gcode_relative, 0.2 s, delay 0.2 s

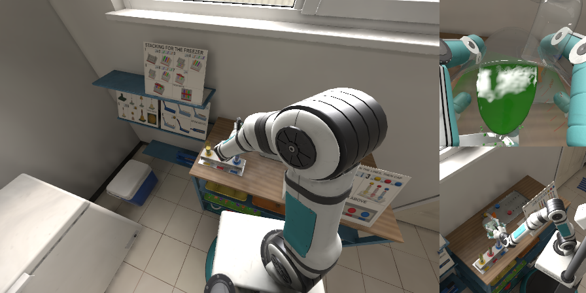R 567 143 239, 83 -37 -42, -56 -61 -56, 107, tips 0 -59 146, 55 -19 146, 36 48 147, -39 52 147, -58 -19 146. Base. Camera 16 200 819, 60 10 -79, 16 -99 0

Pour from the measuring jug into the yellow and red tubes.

G91 G1 X0.7 Y-0.3 Z0.7 A-0.1 B-0.8 C0.0 S92.6
